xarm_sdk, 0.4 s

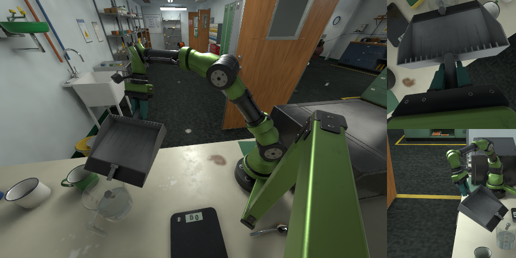R 467 204 271, -13 36 -92, 94 34 0, 26. Camera 31 431 558, 46 -63 -63, -81 -59 0
arm.set_servo_cartesian([466.7, 204.4, 271.1, 179.8, -22.4, 109.7])
arm.set_gripper_position(238)

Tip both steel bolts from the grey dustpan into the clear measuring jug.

arm.set_servo_cartesian([466.2, 207.0, 277.4, 180.2, -21.4, 109.6])
arm.set_gripper_position(0)
